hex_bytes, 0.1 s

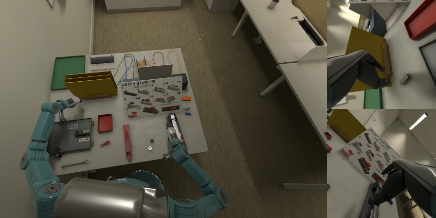R 78 973 290, -10 91 41, -21 -42 88, 56, tips 15 -2 125, 15 96 125, 6 43 74. L -561 998 491, -28 91 32, -75 0 -66, 15, tips 15 -26 124, 15 -67 126, 6 -44 74. Base. Camera 1966, 4 91 42, 100 -5 0

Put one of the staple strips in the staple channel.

8008008008008008006AC800800800800800800800800800814810859800800800D7B800800800800800800800800800800800800
